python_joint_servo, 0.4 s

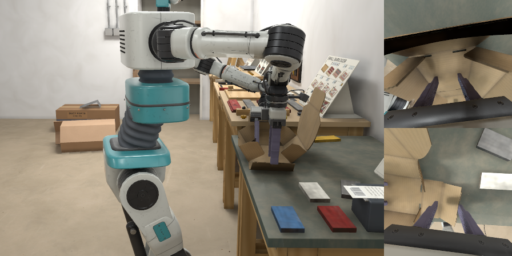R joints 92 51 -112 118 -99 70 -90, 378 -209 838, 0 2 -100, -36 -93 -2, 64. L joints 69 26 -92 71 -65 61 -80, 463 9 799, -23 -58 -78, 93 -37 0, 60. Torso joints 372. Base. Camera -198 -1328 1225, 26 94 -23, 96 -26 0
right.servo_j([1.599, 0.894, -1.957, 2.067, -1.724, 1.223, -1.579])
right.gripper.move(0.064)
left.servo_j([1.198, 0.448, -1.603, 1.239, -1.140, 1.067, -1.393])
left.gripper.move(0.060)
torso.move(0.372)
base.move(0.000, 0.000, 0.000)

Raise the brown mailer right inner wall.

right.servo_j([1.602, 0.907, -1.935, 2.074, -1.710, 1.209, -1.591])
right.gripper.move(0.060)
left.servo_j([1.185, 0.432, -1.615, 1.222, -1.155, 1.053, -1.394])
torso.move(0.371)
